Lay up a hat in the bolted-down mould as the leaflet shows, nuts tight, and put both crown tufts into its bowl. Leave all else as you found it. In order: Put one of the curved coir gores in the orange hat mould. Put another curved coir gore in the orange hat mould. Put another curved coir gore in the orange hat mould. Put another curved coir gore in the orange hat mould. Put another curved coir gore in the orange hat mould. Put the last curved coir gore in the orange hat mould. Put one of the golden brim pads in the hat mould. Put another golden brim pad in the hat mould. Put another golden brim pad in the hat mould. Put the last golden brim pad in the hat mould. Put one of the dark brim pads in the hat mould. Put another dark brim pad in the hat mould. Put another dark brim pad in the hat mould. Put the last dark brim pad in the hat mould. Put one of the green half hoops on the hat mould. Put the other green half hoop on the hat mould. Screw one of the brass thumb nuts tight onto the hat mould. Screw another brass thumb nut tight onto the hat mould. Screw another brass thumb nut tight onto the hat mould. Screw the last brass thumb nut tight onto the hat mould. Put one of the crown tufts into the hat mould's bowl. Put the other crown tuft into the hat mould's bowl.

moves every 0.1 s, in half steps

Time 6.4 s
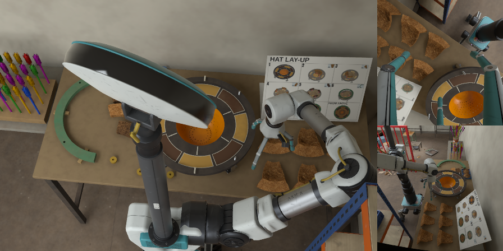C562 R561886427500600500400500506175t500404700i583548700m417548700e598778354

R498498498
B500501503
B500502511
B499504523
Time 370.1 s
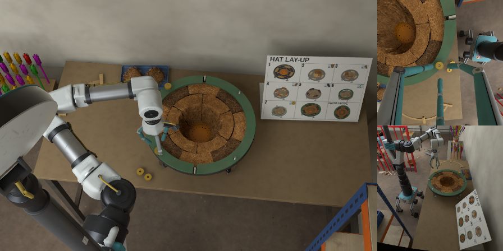C562 R459889433500600500430500428044t500472699i525514700m475514700e370816426

B507502497
B518505493
B530508488
B541511484
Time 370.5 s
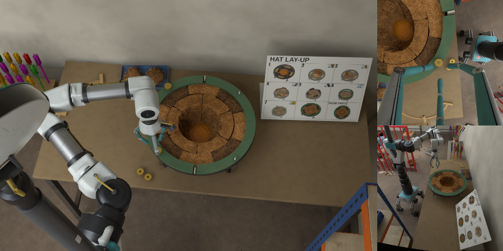C562 R454890433499600500429500429044t500472699i525514700m475514700e365816427

B551513481
B557514479
B561515477
B561515477
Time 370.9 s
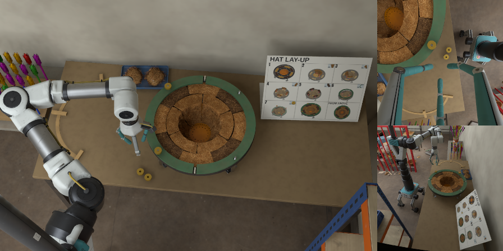C562 R437889432500600500425500434044t500472699i525514700m475514700e348816433

B559515477
B553513480
B545511483
B535509487
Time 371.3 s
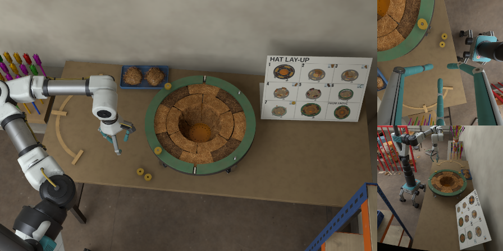C562 R421889433500600500421500439044t500472699i525514700m475514700e332816440

B524506491
B511503495
hold
hold
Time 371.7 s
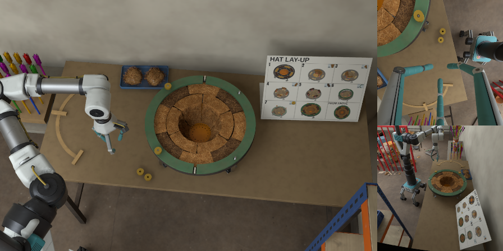C562 R417890434500600500420500440044t500472699i525514700m475514700e328816442

hold
hold
hold
hold
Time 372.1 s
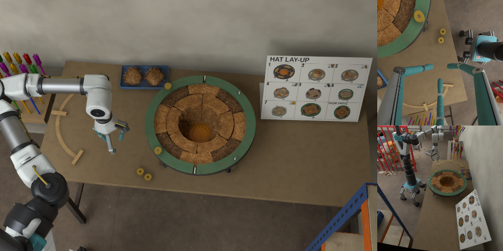C562 R417890434500600500420500440044t500472699i525514700m475514700e328816441

hold
hold
R513514489500490500500
R527532482500476500500
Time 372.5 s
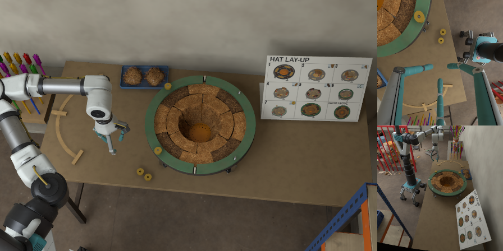C562 R418891433500600500422500438044t500472699i525514700m475514700e329816442

R548558470500460500500
R561578463500448500500
R575594456500436500500
R580604451500430498500
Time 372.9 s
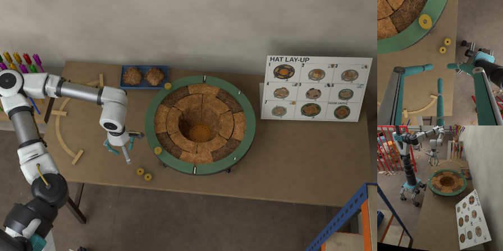C562 R428904427499600500445499417044t500472699i525514700m475514700e341817449

R582606449502428498500
R578602449502430498500
R569588456500438498500
R555572463500450498500
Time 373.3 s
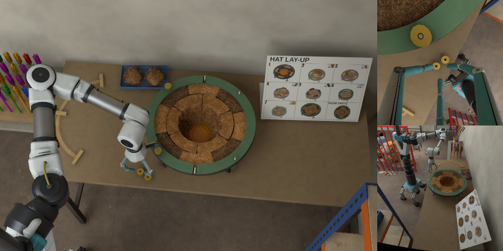C562 R441922420500600500481500402044t500472699i525514700m475514700e363822458

R538548475500464498500
R523528482500478500500
R511512489
hold
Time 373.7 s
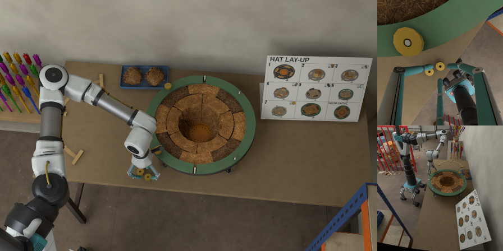C562 R445927417500600500494500400044t500472699i525514700m475514700e372824459

hold
R502498498
hold
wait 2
R500516498502498500500
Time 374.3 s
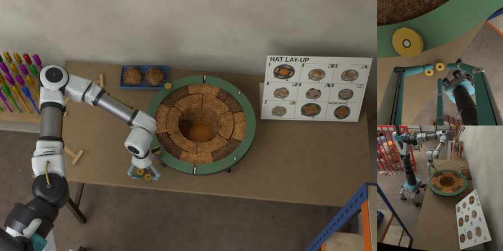C562 R445927417500600500494500400044t500472699i525514700m475514700e373825459

R500534498
R500542498
R500538498
R500532498
